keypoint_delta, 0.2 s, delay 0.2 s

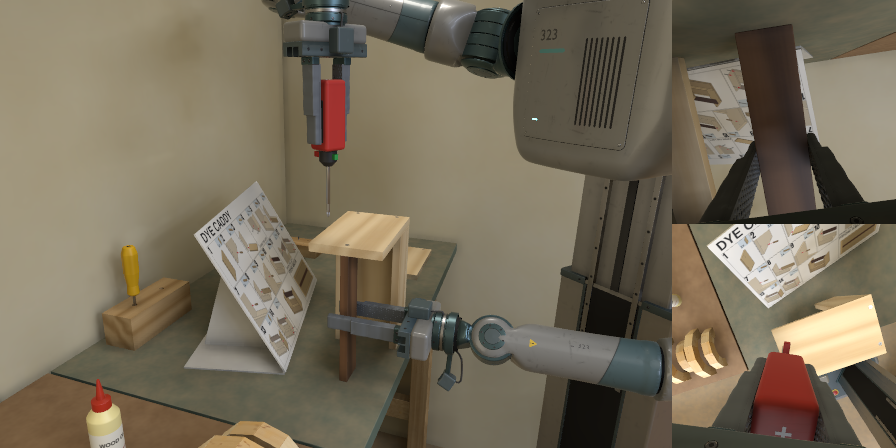R -14 105 810, 1 100 -2, 75 1 66, 42. L 10 418 807, -94 0 35, -35 0 -94, 50. Base. Camera 538, 0 30 95, 100 0 0

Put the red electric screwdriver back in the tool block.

R385495566513499501486500498 L499501501504499509497498490 B500500500
